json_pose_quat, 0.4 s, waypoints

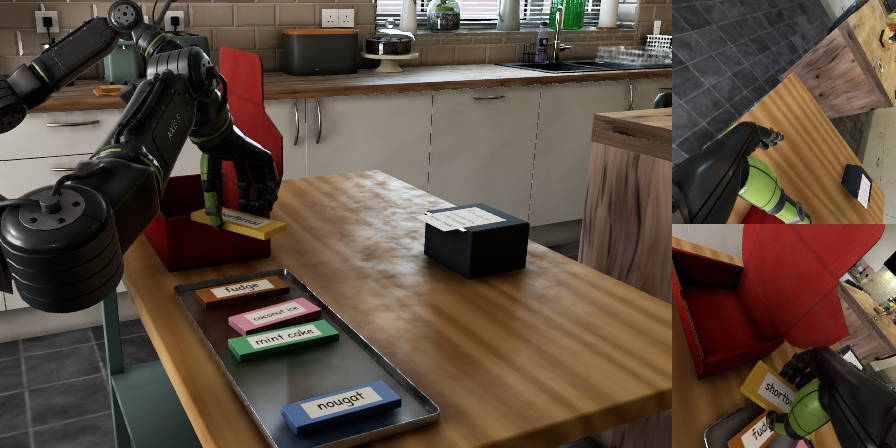R 542 -123 108, 0 0 -100, 83 55 0, 46, tips 15 16 124, 21 76 125, 4 76 125, -13 75 122, -27 73 110. L 666 323 225, 32 -89 -32, -63 -45 63, 96, tips 15 12 123, 21 -106 124, 4 -106 125, -13 -107 122, -28 -104 102. Base. Camera 247 -1030 403, 43 85 -31, 90 -45 1
{"right": {"position": [0.542, -0.123, 0.108], "rotation": [0.001, -0.473, -0.881, 0.001], "gripper": 0.046, "thumb": [0.015, 0.016, 0.124], "index": [0.021, 0.076, 0.125], "middle": [0.004, 0.076, 0.125], "ring": [-0.013, 0.075, 0.122], "little": [-0.027, 0.073, 0.110]}, "left": {"position": [0.666, 0.323, 0.225], "rotation": [0.481, 0.788, -0.203, 0.325], "gripper": 0.096, "thumb": [0.015, 0.012, 0.123], "index": [0.021, -0.106, 0.124], "middle": [0.004, -0.106, 0.125], "ring": [-0.013, -0.107, 0.122], "little": [-0.028, -0.104, 0.102]}, "base": [0.000, 0.000, 0.000]}

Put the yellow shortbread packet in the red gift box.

{"right": {"position": [0.550, -0.026, 0.112], "rotation": [0.003, -0.588, -0.809, -0.001], "gripper": 0.031, "thumb": [0.014, 0.028, 0.123], "index": [0.022, 0.070, 0.125], "middle": [0.004, 0.073, 0.124], "ring": [-0.013, 0.073, 0.122], "little": [-0.027, 0.072, 0.110]}, "left": {"position": [0.666, 0.324, 0.225]}}
